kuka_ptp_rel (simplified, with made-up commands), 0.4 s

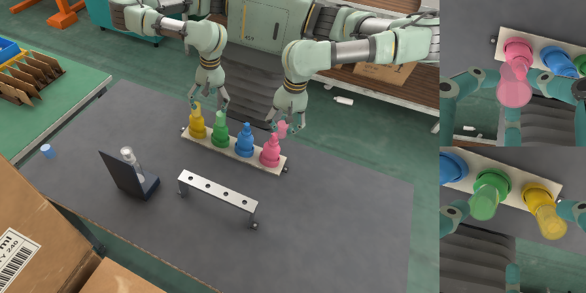R joints 101 24 -91 120 -114 108 -17, 385 -60 206, 0 0 -100, -20 -98 0, 96, tips 0 -56 147, 49 28 146, -48 28 146. L joints 124 43 -117 122 -98 90 -2, 406 199 233, 1 0 -100, 69 -72 0, 31, tips 0 25 146, 20 -11 145, -20 -12 145. Torso joints 409. Base. Camera 1012 274 861, -56 -26 -79, -44 90 1

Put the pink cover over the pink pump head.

R: GRIP(96.6)
L: PTP_REL {A1 -0.74, A2 -0.50, A3 1.03, A4 2.37, A5 -0.41, A6 -0.90, A7 3.54}
L: GRIP(16.3)
